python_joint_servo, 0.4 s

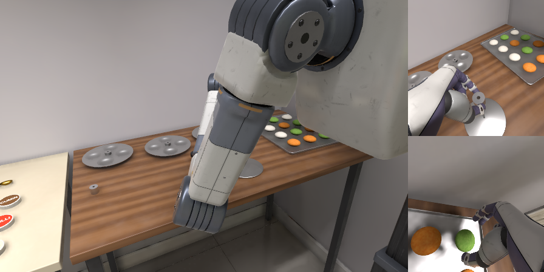R joints 78 54 -110 88 -110 95 -20, 471 -439 68, 0 0 -100, -51 -86 0, 66, tips 15 6 124, 24 87 125, 6 88 125, -10 40 66, -21 39 60. L joints 12 16 -28 126 28 -82 36, 433 13 163, -13 -43 -89, -96 27 1, 8, tips 15 -32 124, 16 -65 125, 7 -45 63, -10 -43 56, -22 -42 51. Torso joints 775. Base. Camera -208 463 484, 83 -38 -42, -43 -90 -3
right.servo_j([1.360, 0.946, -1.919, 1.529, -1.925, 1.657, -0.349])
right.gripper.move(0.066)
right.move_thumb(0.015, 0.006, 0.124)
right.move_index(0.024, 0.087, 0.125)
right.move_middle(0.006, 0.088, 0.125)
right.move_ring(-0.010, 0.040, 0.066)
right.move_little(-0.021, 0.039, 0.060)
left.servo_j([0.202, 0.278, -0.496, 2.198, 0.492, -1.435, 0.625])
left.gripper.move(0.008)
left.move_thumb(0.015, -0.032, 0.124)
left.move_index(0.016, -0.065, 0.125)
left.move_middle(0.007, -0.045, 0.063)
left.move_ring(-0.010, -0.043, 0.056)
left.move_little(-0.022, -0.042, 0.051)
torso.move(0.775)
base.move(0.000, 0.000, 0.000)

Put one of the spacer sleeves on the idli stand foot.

right.move_middle(0.006, 0.087, 0.125)
right.move_ring(-0.010, 0.040, 0.065)
left.servo_j([0.180, 0.287, -0.500, 2.187, 0.480, -1.399, 0.611])
left.gripper.move(0.000)
left.move_thumb(0.019, -0.054, 0.116)
left.move_index(0.018, -0.043, 0.117)
left.move_ring(-0.011, -0.043, 0.056)
